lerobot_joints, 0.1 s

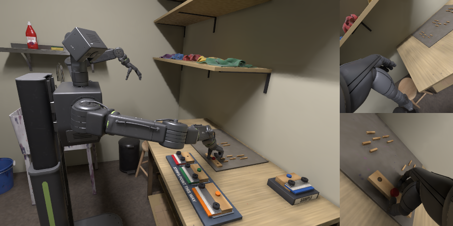R joints 83 29 -103 66 62 -44 51, 686 -174 21, 0 0 -100, 100 4 0, 17, tips 14 19 90, 14 60 91, 5 37 62, -8 34 55, -18 33 50. L joints 39 119 -16 109 114 -69 10, 379 449 372, 0 0 -100, -100 0 0, 81, tips 13 10 103, 18 -89 104, 3 -90 105, -11 -90 102, -24 -88 86. Torso joints 669. Base. Camera 95 -868 559, 39 87 -31, 92 -39 6
{"right_j1.pos": 82.7, "right_j2.pos": 29.3, "right_j3.pos": -103.0, "right_j4.pos": 65.7, "right_j5.pos": 61.6, "right_j6.pos": -44.4, "right_j7.pos": 50.9, "right_grip.pos": 21, "right_thumb_x.pos": 13.6, "right_thumb_y.pos": 18.7, "right_thumb_z.pos": 90.5, "right_index_x.pos": 14.2, "right_index_y.pos": 60.2, "right_index_z.pos": 91.5, "right_middle_x.pos": 5.3, "right_middle_y.pos": 36.6, "right_middle_z.pos": 61.8, "right_ring_x.pos": -8.5, "right_ring_y.pos": 33.5, "right_ring_z.pos": 55.0, "right_little_x.pos": -18.2, "right_little_y.pos": 32.8, "right_little_z.pos": 49.9, "left_j1.pos": 39.3, "left_j2.pos": 118.8, "left_j3.pos": -16.2, "left_j4.pos": 109.3, "left_j5.pos": 114.5, "left_j6.pos": -69.3, "left_j7.pos": 10.0, "left_grip.pos": 100, "left_thumb_x.pos": 12.6, "left_thumb_y.pos": 10.4, "left_thumb_z.pos": 103.3, "left_index_x.pos": 17.7, "left_index_y.pos": -89.1, "left_index_z.pos": 104.2, "left_middle_x.pos": 3.4, "left_middle_y.pos": -89.6, "left_middle_z.pos": 105.2, "left_ring_x.pos": -10.5, "left_ring_y.pos": -90.1, "left_ring_z.pos": 102.1, "left_little_x.pos": -23.6, "left_little_y.pos": -87.9, "left_little_z.pos": 85.7, "t1.pos": 669.5, "forward.pos": 0.0, "left.pos": 0.0, "turn_left.pos": 0.0}

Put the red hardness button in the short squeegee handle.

{"right_j1.pos": 82.5, "right_j2.pos": 29.2, "right_j3.pos": -103.1, "right_j4.pos": 65.6, "right_j5.pos": 61.4, "right_j6.pos": -44.2, "right_j7.pos": 51.1, "right_grip.pos": 22, "right_thumb_x.pos": 13.6, "right_thumb_y.pos": 18.6, "right_thumb_z.pos": 90.5, "right_index_x.pos": 13.3, "right_index_y.pos": 60.2, "right_index_z.pos": 91.9, "right_middle_x.pos": 5.3, "right_middle_y.pos": 36.9, "right_middle_z.pos": 61.8, "right_ring_x.pos": -8.5, "right_ring_y.pos": 33.5, "right_ring_z.pos": 54.8, "right_little_x.pos": -17.7, "right_little_y.pos": 32.6, "right_little_z.pos": 49.2, "left_j1.pos": 39.4, "left_j2.pos": 118.8, "left_j3.pos": -16.2, "left_j4.pos": 109.3, "left_j5.pos": 114.5, "left_j6.pos": -69.3, "left_j7.pos": 10.0, "left_grip.pos": 100, "left_thumb_x.pos": 12.6, "left_thumb_y.pos": 10.4, "left_thumb_z.pos": 103.3, "left_index_x.pos": 17.7, "left_index_y.pos": -89.1, "left_index_z.pos": 104.2, "left_middle_x.pos": 3.4, "left_middle_y.pos": -89.6, "left_middle_z.pos": 105.2, "left_ring_x.pos": -10.5, "left_ring_y.pos": -90.1, "left_ring_z.pos": 102.1, "left_little_x.pos": -23.6, "left_little_y.pos": -87.9, "left_little_z.pos": 85.7, "t1.pos": 669.5, "forward.pos": 0.0, "left.pos": 0.0, "turn_left.pos": 0.0}
